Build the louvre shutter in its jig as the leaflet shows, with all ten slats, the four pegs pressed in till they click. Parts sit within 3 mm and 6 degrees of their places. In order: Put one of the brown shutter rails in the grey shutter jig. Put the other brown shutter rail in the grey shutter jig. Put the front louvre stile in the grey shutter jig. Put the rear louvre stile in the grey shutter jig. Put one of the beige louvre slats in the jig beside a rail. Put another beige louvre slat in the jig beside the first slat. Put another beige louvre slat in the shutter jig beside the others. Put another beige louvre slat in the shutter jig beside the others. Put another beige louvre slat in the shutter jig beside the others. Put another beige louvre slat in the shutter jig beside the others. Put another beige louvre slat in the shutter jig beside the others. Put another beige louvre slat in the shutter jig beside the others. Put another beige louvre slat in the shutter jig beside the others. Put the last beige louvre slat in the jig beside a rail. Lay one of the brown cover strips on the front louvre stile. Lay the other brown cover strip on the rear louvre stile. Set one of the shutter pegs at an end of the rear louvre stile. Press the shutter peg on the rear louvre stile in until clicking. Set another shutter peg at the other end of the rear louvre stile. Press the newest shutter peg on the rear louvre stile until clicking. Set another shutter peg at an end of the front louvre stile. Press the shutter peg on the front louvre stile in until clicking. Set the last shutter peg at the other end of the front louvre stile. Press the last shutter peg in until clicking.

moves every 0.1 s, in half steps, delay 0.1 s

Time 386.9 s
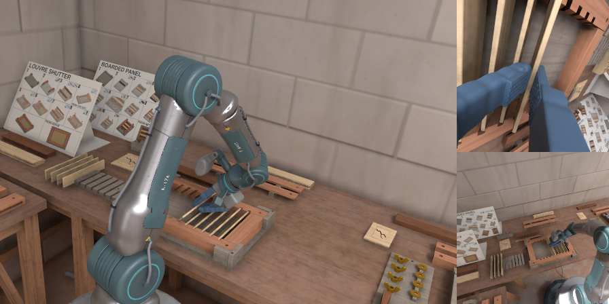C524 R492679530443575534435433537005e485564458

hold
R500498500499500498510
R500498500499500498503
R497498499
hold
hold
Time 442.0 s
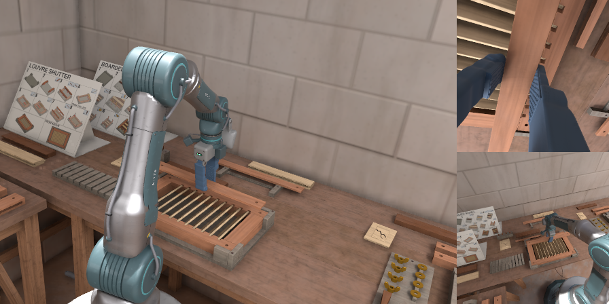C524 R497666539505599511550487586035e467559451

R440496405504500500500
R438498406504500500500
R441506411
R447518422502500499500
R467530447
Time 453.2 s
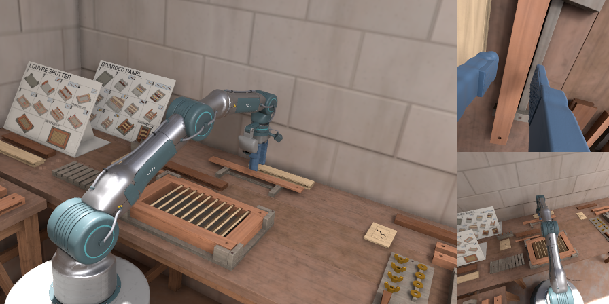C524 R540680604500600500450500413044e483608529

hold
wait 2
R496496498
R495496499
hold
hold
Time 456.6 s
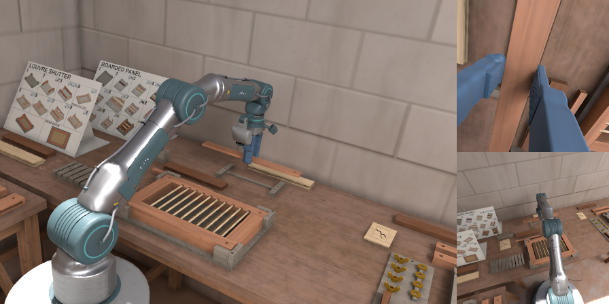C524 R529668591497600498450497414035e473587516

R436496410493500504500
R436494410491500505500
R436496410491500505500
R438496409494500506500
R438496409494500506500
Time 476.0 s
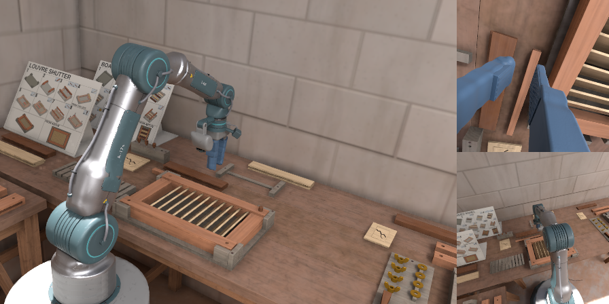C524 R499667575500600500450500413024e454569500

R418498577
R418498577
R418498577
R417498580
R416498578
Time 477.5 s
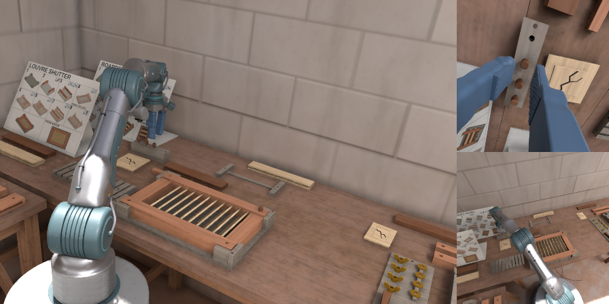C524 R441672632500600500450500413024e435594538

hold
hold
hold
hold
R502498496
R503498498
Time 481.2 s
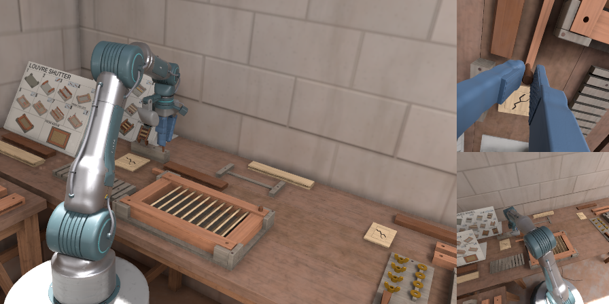C524 R458661593499600501450501414012e439568504

R539502392496500498500
R536510403
R524524435
R513534467
R503526489
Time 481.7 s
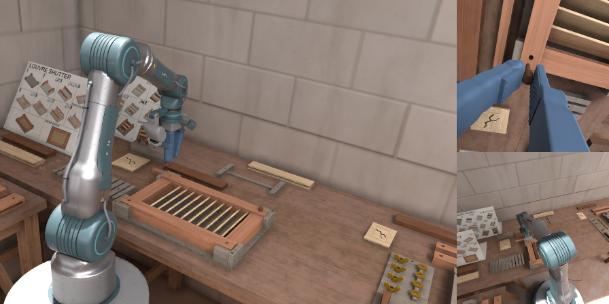C524 R465666573500600500450500414012e439563491

R500510496
hold
hold
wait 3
R497498499
hold
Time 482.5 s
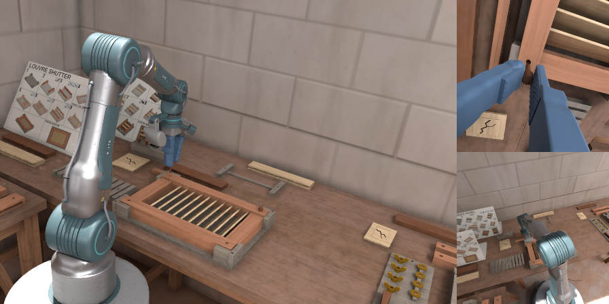C524 R465668572500600499449500414012e439563491

hold
hold
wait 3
R502508499499498503500
R503518498499498505500
R502522499
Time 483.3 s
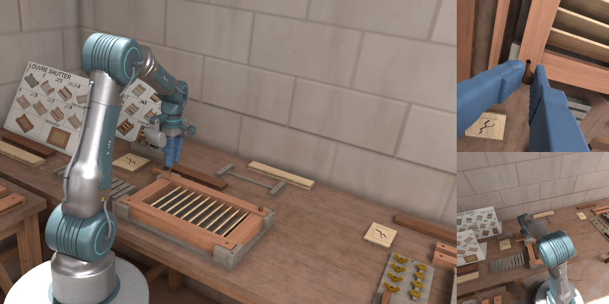C524 R466670572499600499450498413012e440563493

R499516498
R499514498500500500500
R499514498
hold
R499500498
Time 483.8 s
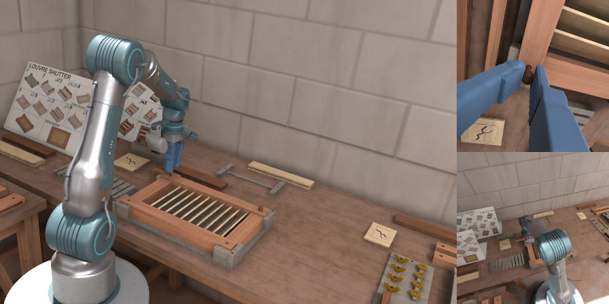C524 R466674572498600498450497413012e441564495

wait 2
R499508498
R499516498
R499522498
R499522498500500500510
R499516498500500500509
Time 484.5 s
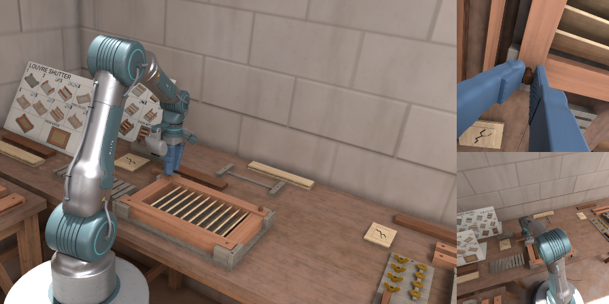C524 R466676573498600499450498413012e441565496

hold
hold
hold
hold
R498480497
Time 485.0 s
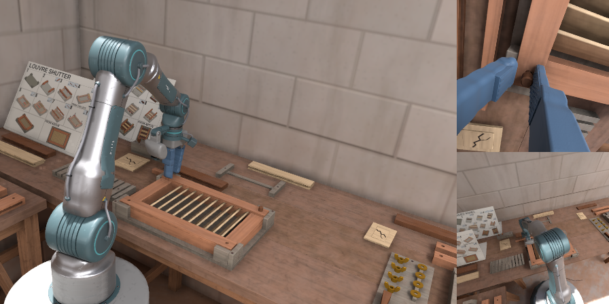C524 R466679572498600498450497413021e442565497

R497462495
R497450495503500498500
R499454498505500497500
R503470505
R506490510502500499500
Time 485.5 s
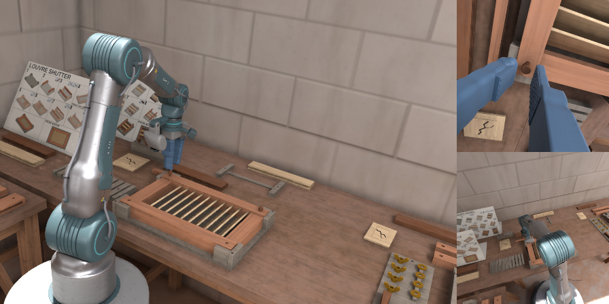C524 R466669572499600501450500413021e440563491

R510500513
R509500511
R504504507
R501510502
R499512498
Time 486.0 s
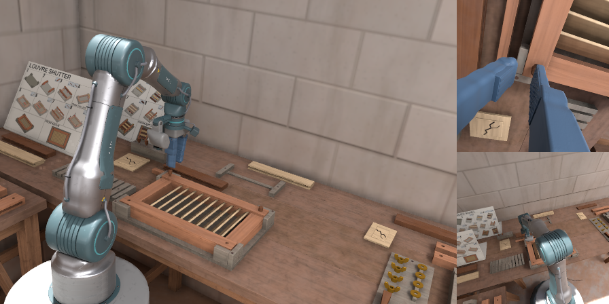C524 R467671575499600501450501413021e441564494

R499514498
R499514498
R499514498
R499514498
R498518501
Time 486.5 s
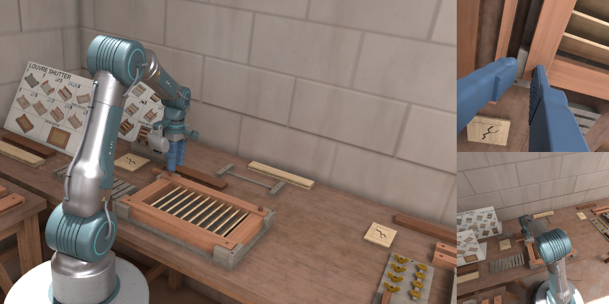C524 R467674575499600501450501413021e441565496

R498520501
R500520500
hold
hold
R500490500
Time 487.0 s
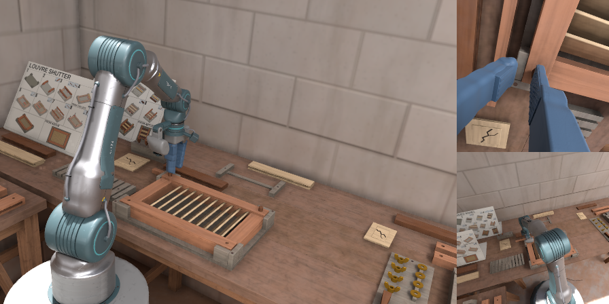C524 R467675575499600501450501413021e442565497

R496466505500500500503
R480452530
R462458559
R450478586
R446492595
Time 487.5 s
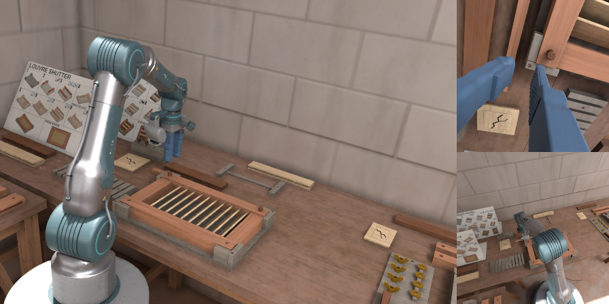C524 R461667587499600501450500413024e440567502

R445498596
R445498596
R443498597
R443498597
R445498596
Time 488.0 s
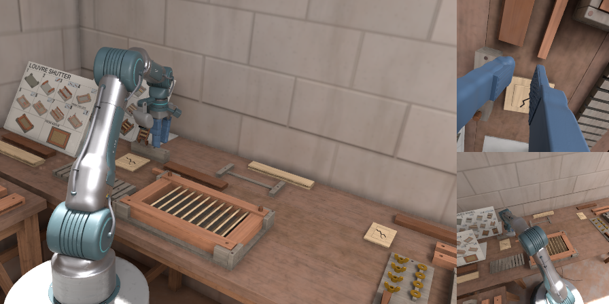C524 R446667612499600500450500413024e436578521

R446498595
R447500593502502499500
R450504586
R465518560
R483530531
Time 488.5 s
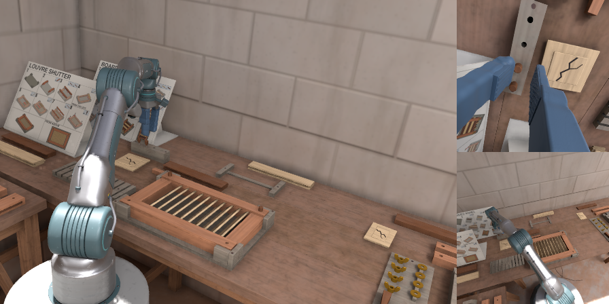C524 R433669635500600500450500414024e431597540

R498522508
hold
hold
hold
hold
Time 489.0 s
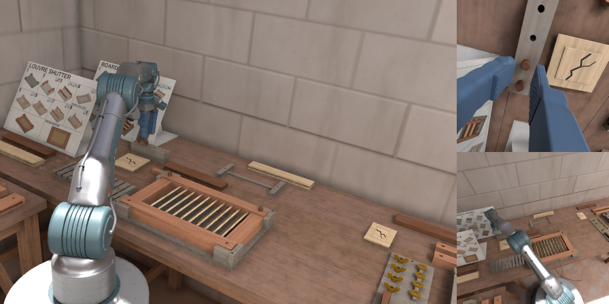C524 R433672636500600501450501414024e431599541

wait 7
R503510498
R506522499499500503500
R506532499
R503530498
R501526497
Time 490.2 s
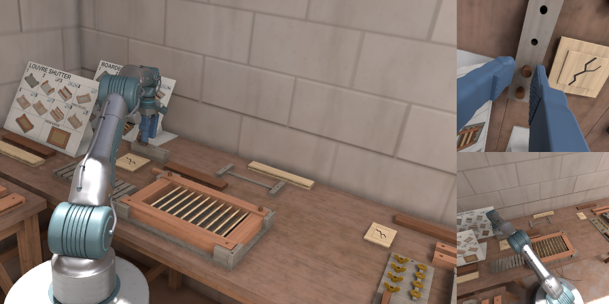C524 R434678637499600500450499414024e432600542

R503518501
R503508501
hold
hold
R501496497500500500483
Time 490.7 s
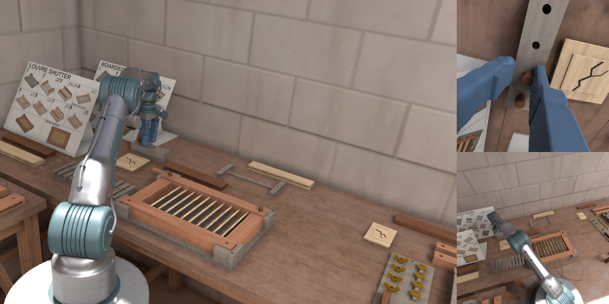C524 R434681637499600500450500414024e432601543

hold
hold
hold
hold
hold
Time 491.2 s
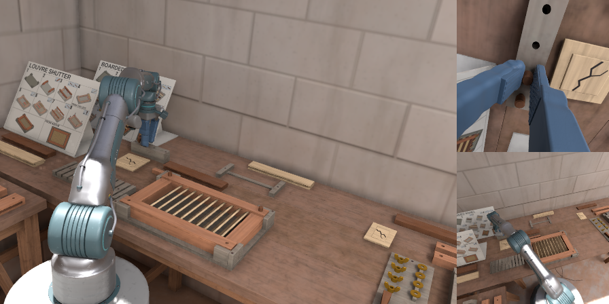C524 R434681637499600500450499414012e432601543

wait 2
R501470497
R500440496
R501410490
R503404477
R503428442
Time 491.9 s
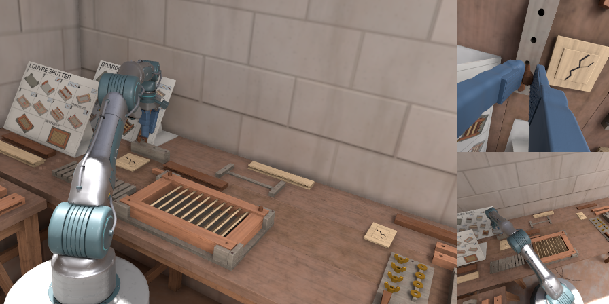C524 R434666635499600500450500414012e432597540

R505464406
R505488386
R506494383
R506496383
R506496383
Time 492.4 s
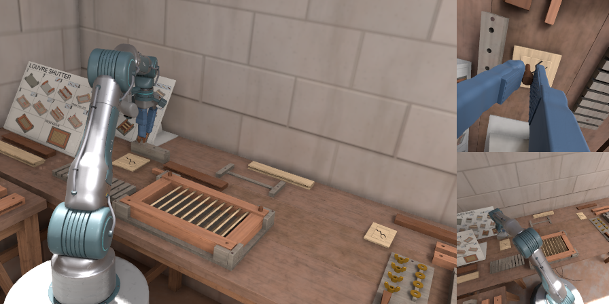C524 R436661611499600501450500414012e432578521

R504496384497500499500
R504498384
R505498386
R507496385499500498500
R507496385
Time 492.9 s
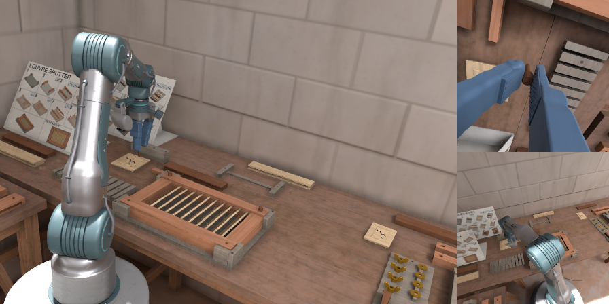C524 R437662581499600501449500414012e431564495

R506496383
R504498384
R504496384
R505496386497500499500
R505498386
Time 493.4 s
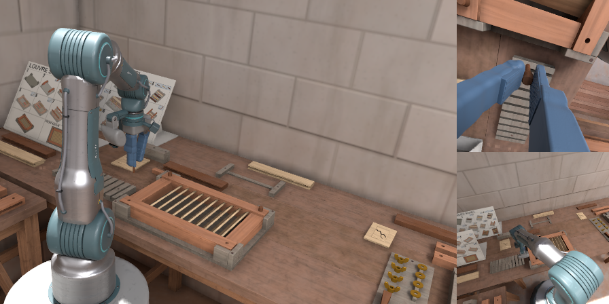C524 R439662548500600501450501414012e429557463

R504502389
R505510398
R504524431
R501534467
R499524491
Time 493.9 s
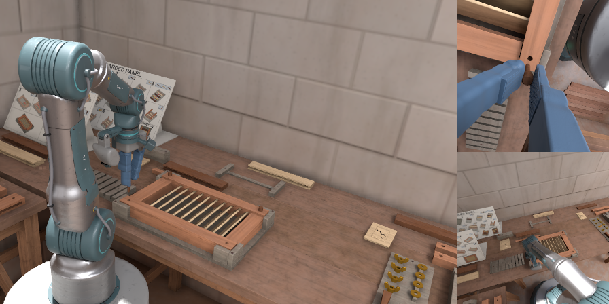C524 R440667527500600501450501414012e426558445

R499508498
hold
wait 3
R500498500
hold
hold
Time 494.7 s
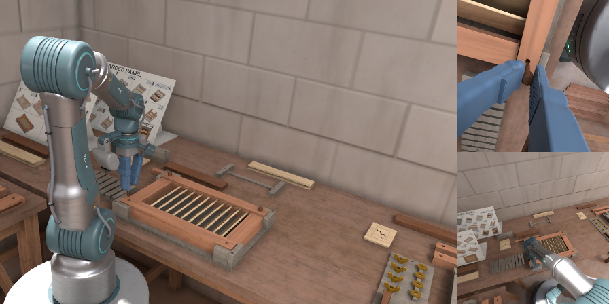C524 R440668528500600500450500414012e426558446

R499498498
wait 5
R503508498497498502500
R505520497496498505500
R504522500
R500518500
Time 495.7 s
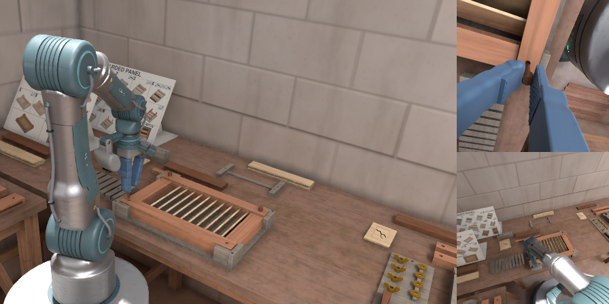C524 R440671528498600498450497413012e427557450

R499514498
R499512498
R499508498
hold
hold
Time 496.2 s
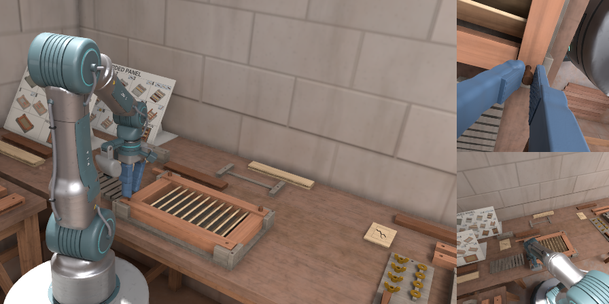C524 R440674528498600498450497413012e427557452

R501498497
R501500497
R501506497
R499516498
R499522498
R499522498498500501510
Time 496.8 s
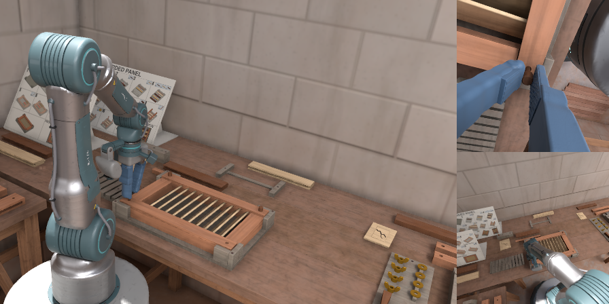C524 R441676528498600498450498413012e428557454

R498516497498500501509
hold
hold
hold
hold
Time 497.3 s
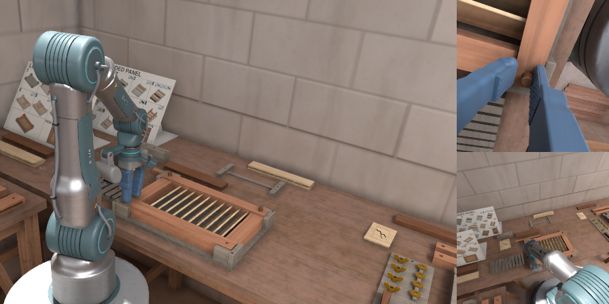C524 R440679528498600497450497413021e428557456

R500480496
R499462494502500499500
R499452494503500498500
R500454500505500497500
R504470507
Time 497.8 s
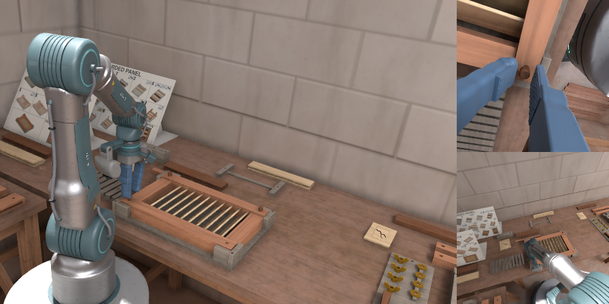C524 R440672527499600499450499413021e427558448

R506490510502500499500
R508500514
R508502514
R504506507
R501510502
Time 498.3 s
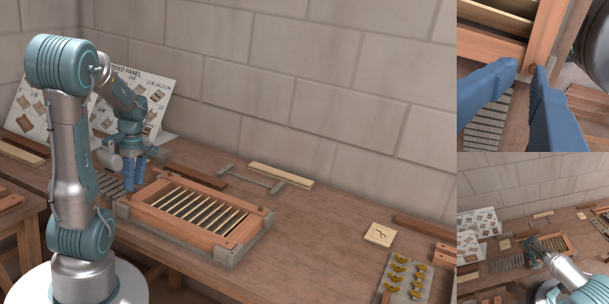C524 R442670530500600500450500413021e427557451

R499512498
R499514498
R499514498
R501512497
R501514497
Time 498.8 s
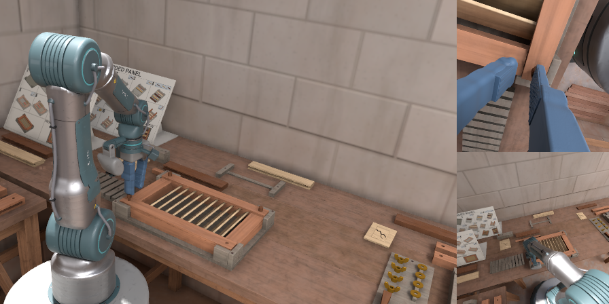C524 R442673531500600500450500413021e427557453

R499518498
R499520498
R499518498
R499516498
hold
